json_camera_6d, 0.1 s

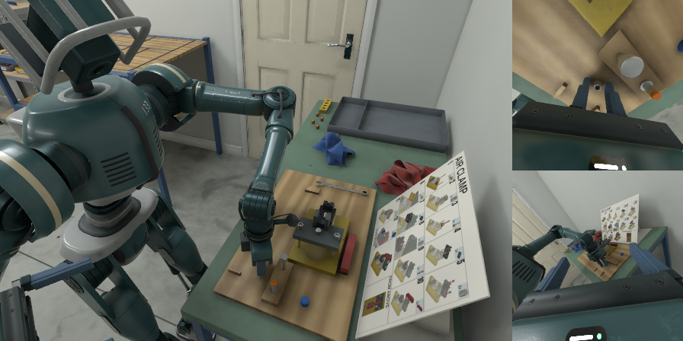R -224 183 424, 85 -28 45, 50 72 -49, 110. L 11 242 789, 3 80 60, 11 59 -80, 28. Base. Camera 1542, -3 -80 -60
{"right": {"position": [-0.224, 0.183, 0.424], "rotation": [0.188, -0.638, -0.747, 0.498, 0.717, -0.487], "gripper": 0.110}, "left": {"position": [0.011, 0.242, 0.789], "rotation": [0.994, -0.084, 0.070, 0.106, 0.593, -0.798], "gripper": 0.028}, "base": [0.000, 0.000, 0.000]}

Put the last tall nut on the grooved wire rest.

{"right": {"position": [-0.224, 0.183, 0.424], "rotation": [0.188, -0.638, -0.747, 0.498, 0.717, -0.487], "gripper": 0.110}, "left": {"position": [0.011, 0.242, 0.790], "rotation": [0.994, -0.084, 0.070, 0.106, 0.593, -0.798], "gripper": 0.000}, "base": [0.000, 0.000, 0.000]}
